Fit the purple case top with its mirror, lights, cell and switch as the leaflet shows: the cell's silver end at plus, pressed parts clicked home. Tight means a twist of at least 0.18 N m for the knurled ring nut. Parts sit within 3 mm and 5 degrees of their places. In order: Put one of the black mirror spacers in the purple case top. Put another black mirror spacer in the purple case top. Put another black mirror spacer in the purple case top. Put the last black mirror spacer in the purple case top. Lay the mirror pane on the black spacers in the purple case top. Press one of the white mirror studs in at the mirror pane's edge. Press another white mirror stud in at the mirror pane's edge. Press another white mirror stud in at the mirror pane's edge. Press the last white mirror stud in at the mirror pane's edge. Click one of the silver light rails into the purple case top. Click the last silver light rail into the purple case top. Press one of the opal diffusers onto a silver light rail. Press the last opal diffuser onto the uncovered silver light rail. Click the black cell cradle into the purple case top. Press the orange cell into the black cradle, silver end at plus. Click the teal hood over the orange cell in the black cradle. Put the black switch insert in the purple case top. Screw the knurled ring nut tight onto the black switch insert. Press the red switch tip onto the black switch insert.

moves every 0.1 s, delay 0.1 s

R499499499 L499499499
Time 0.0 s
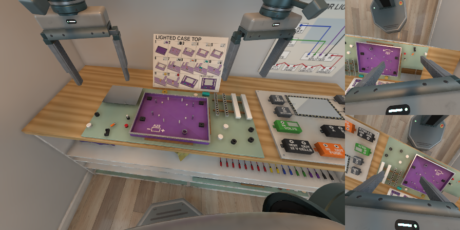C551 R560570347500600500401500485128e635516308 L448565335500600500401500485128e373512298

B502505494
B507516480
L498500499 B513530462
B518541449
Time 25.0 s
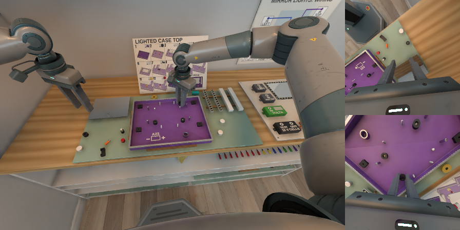C551 R511635377501600500428501570021e586541345 L411604342500600500406500534050e351540282

hold
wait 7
R501499499
R502499499
hold
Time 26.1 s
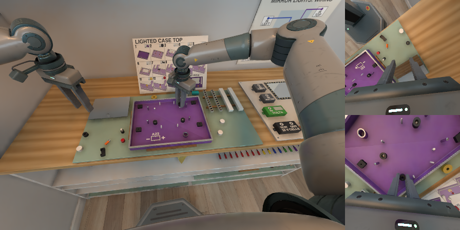C551 R511636377501600500428500570021e585542345 L411604342500600500406500534050e350540282

hold
hold
R501503499
R501507499
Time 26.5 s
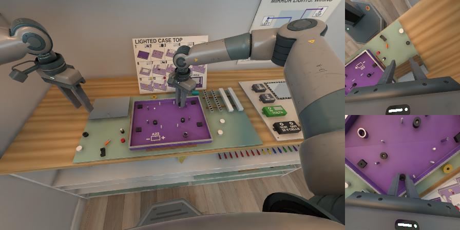C551 R511636377500600500428500570021e586542345 L411604342500600500406500534050e350540282

R501510499
R500510499
R501507499
hold
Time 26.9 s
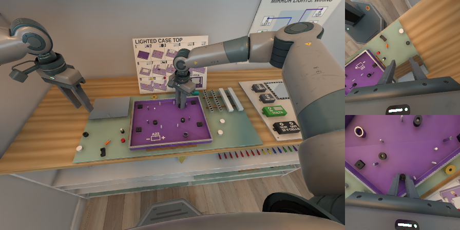C551 R511640377500600500428500570021e586544346 L411604342500600500406500534050e351540282

hold
R501501499500500500511
hold
R501498499 L500501499500500500490
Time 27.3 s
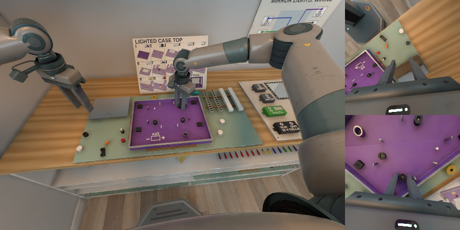C551 R511640377500600500428500570032e585545346 L411604342500600500406500534050e351540282

R501486499 L495509495500501500500
R501473499 L488520490500502500500
R502460499e503478497 L480534485501503500500
R507455497500501500518e509472494 L474543482501504500500
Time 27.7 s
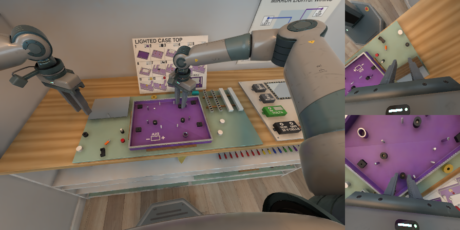C551 R511636376500600500428500570032e586543345 L409607340500600500406500535040e349542280

R523459493500502500500e522476490 L473549480500505500500
R540468489500504500500e536482485 L476550482500505500500
R553476487500505500500 L485550488
R558481485500505500500 L493547493
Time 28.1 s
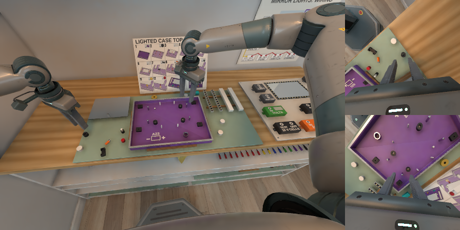C551 R520621374500600501430500572050e594533342 L399627334501600500408501540040e344550271

R560483484499505500500 L498539497
R560484484499505500500 L500528499
R559483484499505500500e549496468 L501515499
R559483484499505499500e547496466
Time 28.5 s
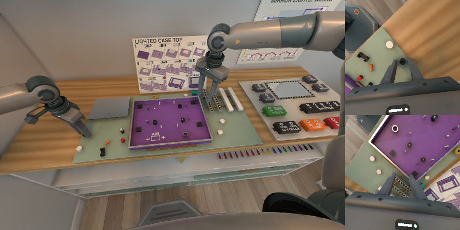C551 R541615369500600501435499576050e614531331 L397640333500600500409500541040e343557269

R559483484500505499500e543497465 L500500499
R559483483499505499500
R559484484499505500500
R557484485499505500500
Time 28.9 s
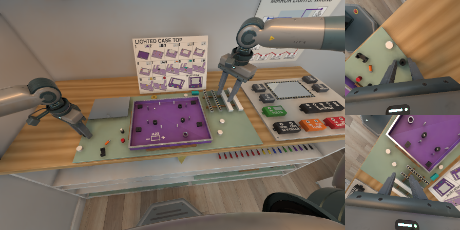C551 R563609363500600500440500580050e631530318 L397641333500600500409500541040e343558269

R549486487500504499500
R538489489500503499500
R522493493
hold
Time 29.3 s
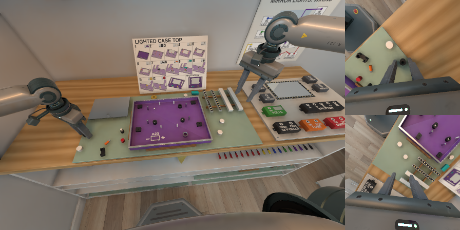C551 R579604359500600500444500583050e643533305 L397641333500600500409500541040e342558269

hold
hold
hold
hold
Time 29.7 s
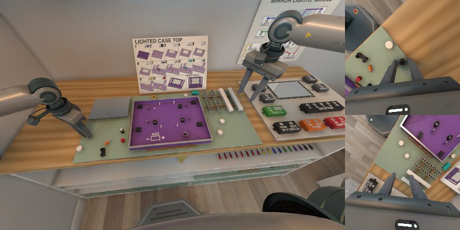C551 R580604359500600500444500583050e645533303 L397641333500600500409500541040e343558269

hold
L500499499500500500460
hold
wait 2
L500493499
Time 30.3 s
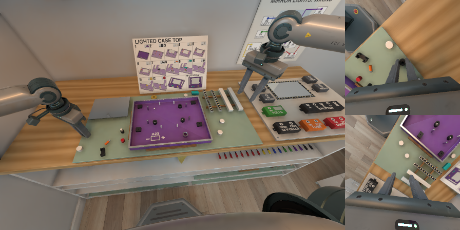C551 R580604359500600500444500583050e645533303 L397641333500600500409500541020e343558269

L500481499
L504469501e501485504
Re498498502 L510461504500501500500
L523465511500503500500
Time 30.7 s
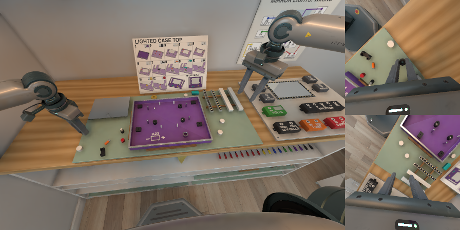C551 R580604359500600500444500583050e645533303 L398634333500600500409500541020e342555269

L538478519500505500500
L550492525500507500500
L555499527500507500500
L556500528500507500500
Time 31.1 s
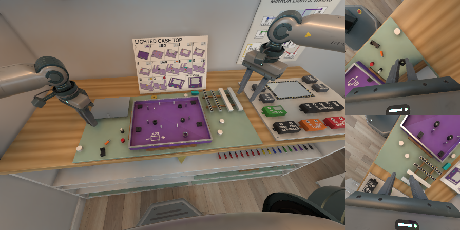C551 R580604359500600500444500583050e645533303 L412627341500600500412500547020e348551280

L556499527500507500500
L556499527501507500500
L556500528501507500500e544501545
R500499499 L556500528501507499500e546500542
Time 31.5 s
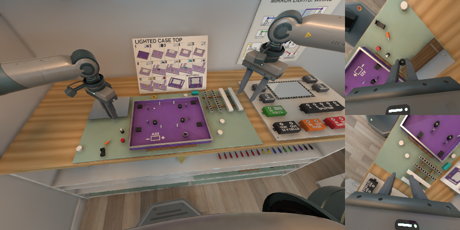C551 R580604359500600500444500583050e644533303 L432627351500600499416500554020e362552298

L556500528501507499500e549500540
L555500527501507500500
L555500527501508500500
L555500527501508500500
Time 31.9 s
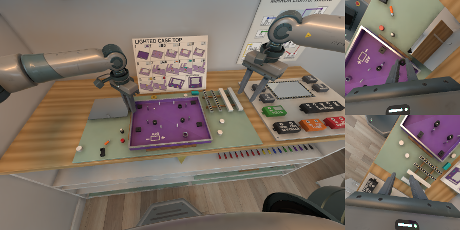C551 R580604359500600500444500583050e644533303 L452628361500600499421500562020e379552313

L555501528501507499500
L548505524501506499500e550504523
L536511518501504499500
L522517511501503500500
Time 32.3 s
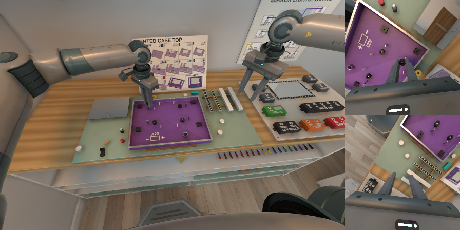C551 R580604359500600500444500583050e644532302 L471628371500600499427500568020e399553323

L511521505
L504518502
L501510500
hold
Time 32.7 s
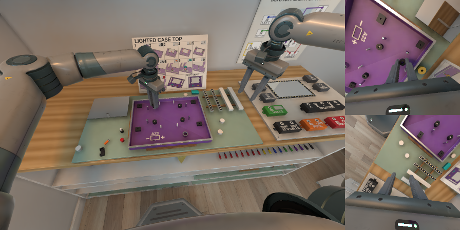C551 R580603359500600500444500583050e644532302 L476635373500600500428500570020e406556326

hold
hold
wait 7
L498499498
hold
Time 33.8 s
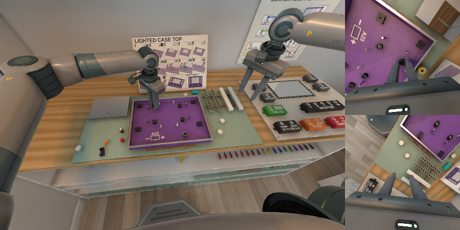C551 R580603359500600500444500583050e644532302 L476635373500600500428500570020e406557326

hold
L499499499
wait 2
L499503499
L499507499
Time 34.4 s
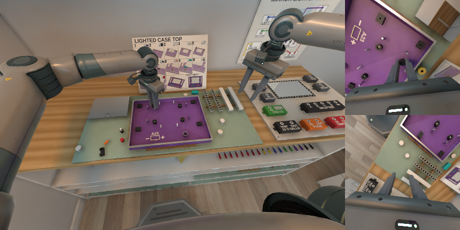C551 R580603359500600500444500583050e644532302 L475635373500600500428500570020e405557326

L499510499
L499509499
L499506499
hold
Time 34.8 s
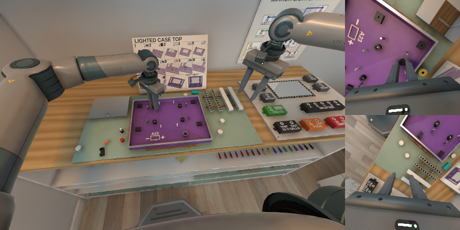C551 R580603359500600500444500583050e644532302 L475638373500600500428500570020e406558325

hold
L499500499500500500511
hold
hold
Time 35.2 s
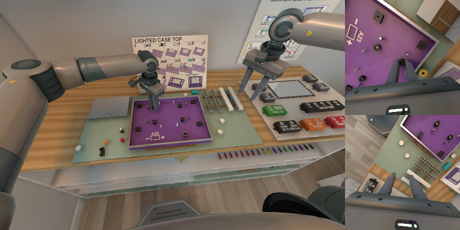C551 R580603359500600500444500583050e644532302 L475639373500600500428500570031e406559326

hold
R497499499500500500520 L499497499
R486500500500497500500 L499485499
R472502502500494501500 L498472499
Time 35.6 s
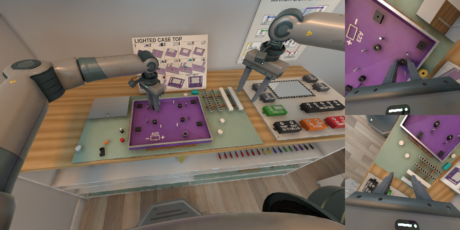C551 R580603359500600500444500583070e644532303 L475639373500600500428500570031e406559326

R456505504500491502500 L495460499501499499500
R444507505500489502500 L487456499500496499539
R438507506500487503500e463492538 L469466499500490498500e473482489
R436507506500487503500 L451481499500485496500e458489482
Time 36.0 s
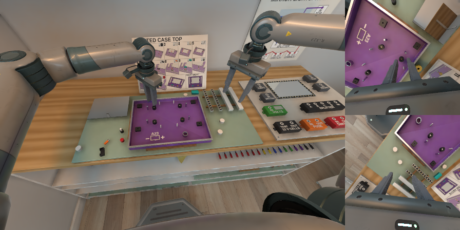C551 R564605361498600499435499576070e637531311 L472625373501600500426500567046e403553325

R436507506501487503500 L439494498500481495500
R435507506501487503500 L435498498499479495500
R436507506501487503500 L435499498499479495500
R437508506501487503500e453501532 L435500498498479495500
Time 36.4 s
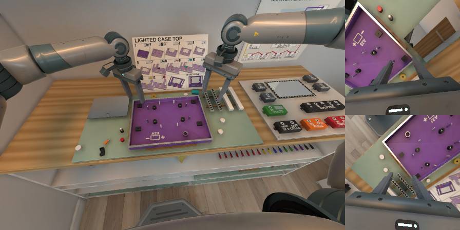C551 R541608364495600499423497564070e622528325 L452622373506600501412505548070e386550317

R437508506501487504500e451502530 L435500499498480495500
R436508506501486504500e450504528 L435500499498479495500
R436507506502487504500 L435500498498479495500
R437508506502487503500 L436500498498479495500
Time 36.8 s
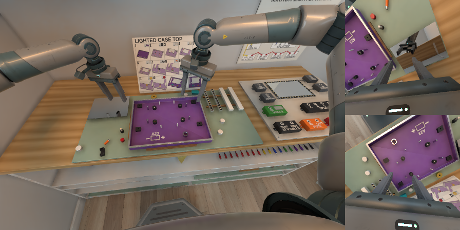C551 R521611366492600499415494552070e605529336 L431623373512599501404511527070e370552305

R437508507502487503500 L436500498498480495500
R438508507502487503500 L438501499497481495500e478503476
R438507507502487504500e446510515 L449510499497484496500
R438508506502487504500 L464519499498488497500
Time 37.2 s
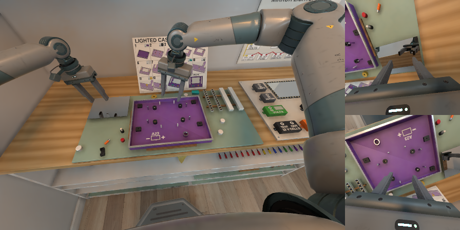C551 R495615369489599499407490535070e586532344 L405624373519598502402519498070e359554294

R438507506502487504500 L482527499
R438508506502487503500 L493528499500497500500
R438508507502487503500 L499519499
R438508507503487503500
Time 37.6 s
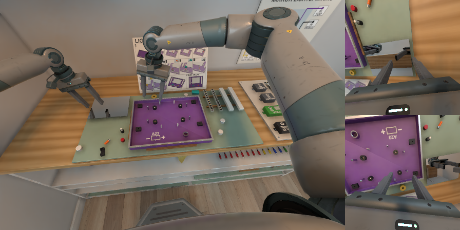C551 R472618372486599498403486519070e566537348 L398633373521598502403521490070e357558291

R438507507503487504500
R438507507503487504500
R439508507503487504500
R441510506503488504500
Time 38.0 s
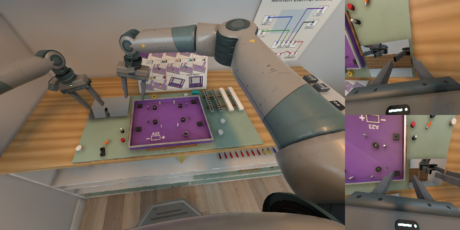C551 R449621374482598497402483502070e544543348 L398634373521598502403521490070e357559291

R454516505503491503500
R470524503503494502500
R486528503
R496528501
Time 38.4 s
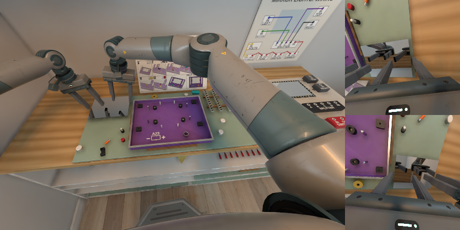C551 R434627376480598497402480491070e526550344 L398634373521598502403521490070e357559291

R501518500
R501508499
Re496501499
R501499499
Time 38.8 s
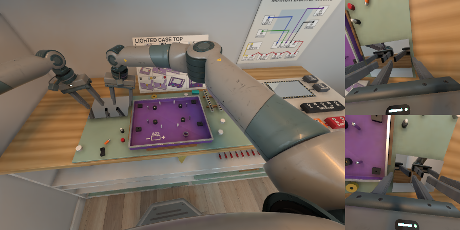C551 R433634376480598498403480490070e524555343 L398634373521598502403521490070e357559291

hold
hold
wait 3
L502499499
L503499500
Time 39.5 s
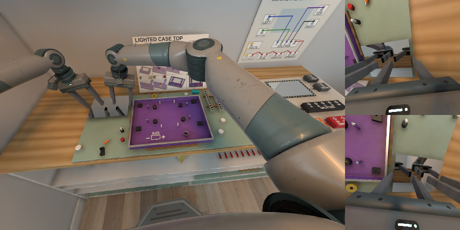C551 R433633376480598498403480490070e524553343 L398633373521598502403521490070e357558291

hold
hold
hold
R501502499 L502501499e503498503
R501505499 L502505499
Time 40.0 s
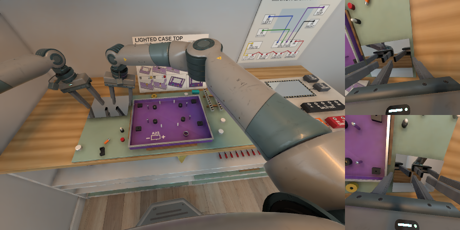C551 R433633376480598498403480490070e524553343 L399633373521598502403521490070e357559291

R501508499 L502507499
R501508499 L502509499
R499505499 L503505500
R498502498 L505501499
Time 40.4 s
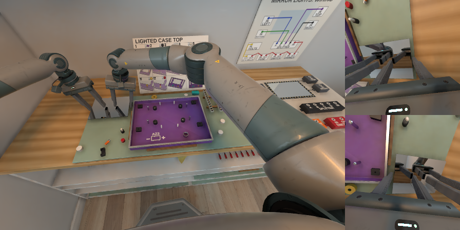C551 R433638376480598498403480490070e524556343 L399638373521598502403521490070e358560292

R497500498 L506499499
R496497498 L506497499
R497490498 L505491500
R498482498 L505482500
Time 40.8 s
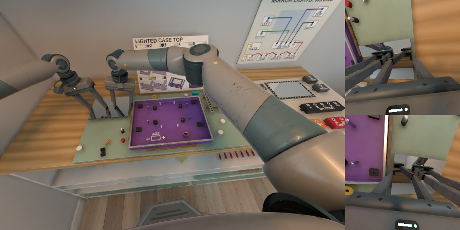C551 R432639376480598498402480491071e522557343 L400638373521598502403521490072e358561292

R500474498 L507474499
R503471497 L510471498
R513475495 L520476497
R525482494 L531482496
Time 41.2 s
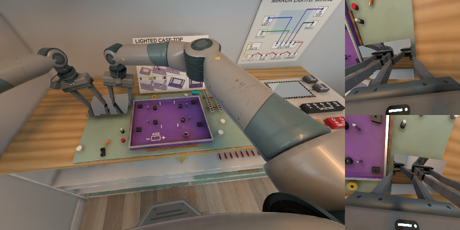C551 R432632376481598498402481490071e523552343 L401632373520598502403520490072e358558292

R535489493 L542489494e510497512
R541494492 L548494493e512498514
R544497490 L551497492e514499516
R544498490 L551498492e514501515
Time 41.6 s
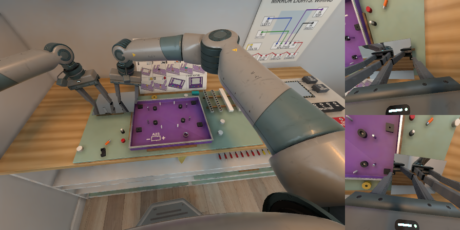C551 R444629375480598499402480490071e537548347 L412628371520598502403520489072e360556294

R544497491 L551497492e516501517
R544497491 L551497492
R544498491 L551498492
R544497491 L551498493
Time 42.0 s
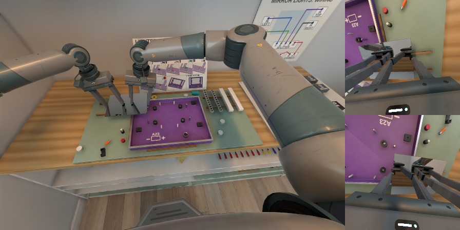C551 R460628372480598499402480490071e554546349 L429628369520598502403520490072e364556299

R544497491 L551498493
R544498491e544498496 L551498492
R544498491e544496494 L551497492
R544498491 L551498492
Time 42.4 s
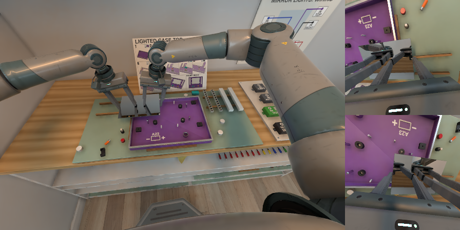C551 R476628369480598499402480490071e571545348 L445628366520598502402520490072e371556306

R544497491 L551498492e527499520
R544498491 L551498492
R544498491 L550497492
R543499491 L549498492
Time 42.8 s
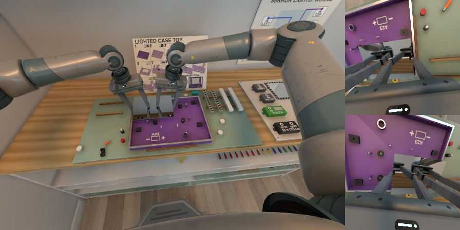C551 R493628367480598499402480490071e587543345 L462628364519598502402520490072e380556312

R537500492 L544500493
R529502494 L536502495
R517507495 L524506496
R507510497 L514509497
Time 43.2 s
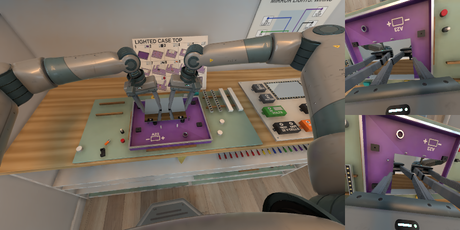C551 R507629365480598498402480491071e600544340 L476629362519598502402519490072e389557318

R501508497 L507508498
hold
hold
hold
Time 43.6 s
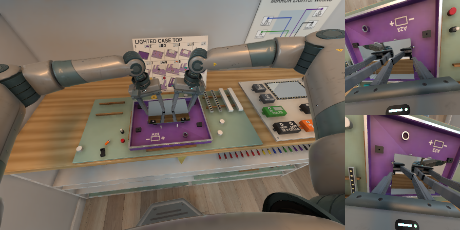C551 R510632364480598498402480490071e602546339 L479632361520598502402520490072e391559319

hold
hold
R496497499
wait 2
R495501499 L502501500
R494504500 L501504501
R495508500 L501507501
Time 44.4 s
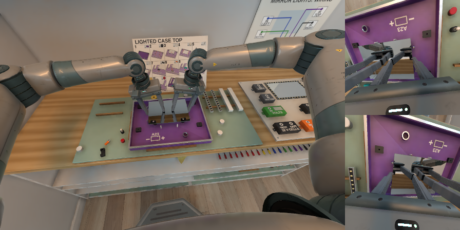C551 R510633364481598498402481490071e602546339 L479633361520598502403520490072e391559319

R495508500 L502508500
R496509499 L503509499
R496508498 L503509499e501505500
R497505498
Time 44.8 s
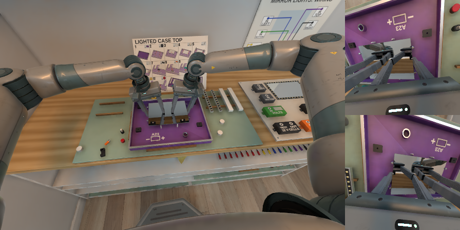C551 R510637365481598498402481490071e601548340 L478636361520598502403520490072e391561319

hold
hold
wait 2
R500498499 L500499499
R503496499 L497496499
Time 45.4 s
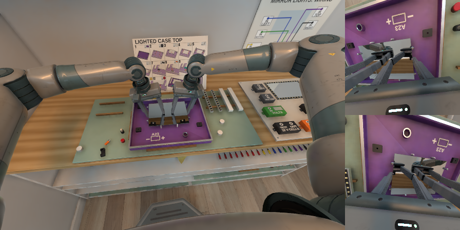C551 R510638365481598498402480490071e601549340 L478637362520598502403520490072e391561319

R503485499e503490498 L496486498
R504472499e505485497 L495474497500500500471
R510461498499503499500e510477494 L485469490500500501500
R520457497498508498480 L472471483500500502500
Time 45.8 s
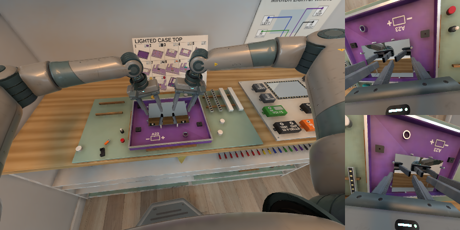C551 R511631364480598498403480491070e603546339 L477631361520598502403520490047e389559318

R537464495497515497500 L458483474500500503500
R551472494497522495500 L450491470499500503500
R561479493496525494500 L445498467499500504500e457494469
R564481494496527494500e539488472 L445500466499500504500e458494468
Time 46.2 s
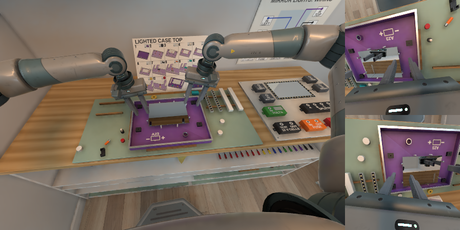C551 R525619363483599499402484511050e613538333 L462626352517599502402517490041e378554311

R565482493496527494500e538489470 L444500465499500505500
R565482493497527494500e536491469 L444500465499500505500
R564483493497527493500e534495469 L444501466499500505500
R564482494498527493500e532496468 L444501466499500504500
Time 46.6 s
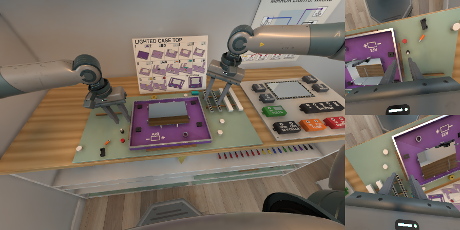C551 R549613361490599500411491544050e628534322 L441626340512599502401512490041e362552298

R565482494498527493500e531497467 L444501466499500504500
R563483494499526494500e529500467 L444500466499500505500
R554485494500523494500e523500472 L444500466499500505500
R543488495500518495500 L445500466499500505500
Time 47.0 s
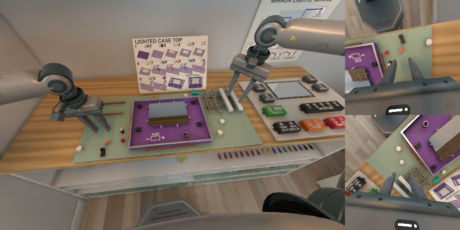C551 R572606360497600500430498571050e640534309 L421626329506600502401507490041e349551281

R526492497 L445503467498500505500
R511496499500504498500 L448508469498500504500
L462522477499500503500
L477534486
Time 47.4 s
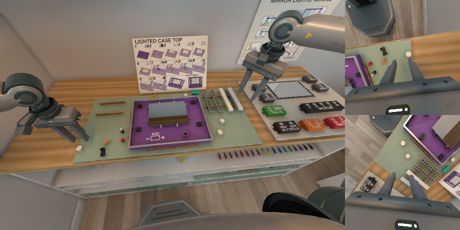C551 R580604359500600500439500579050e645534303 L402628318502600500401502490041e339552262

L491536493
L497528498e501509502
L500516499500500501500e502504505
Le501500504
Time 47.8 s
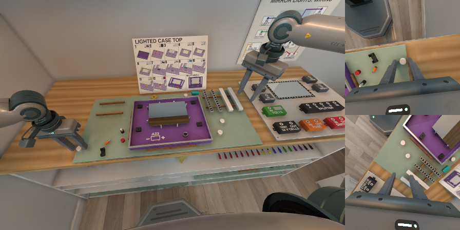C551 R580604359500600500439500579050e645534303 L398640315501600500401500490041e338556257

hold
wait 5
L499500499
hold
hold
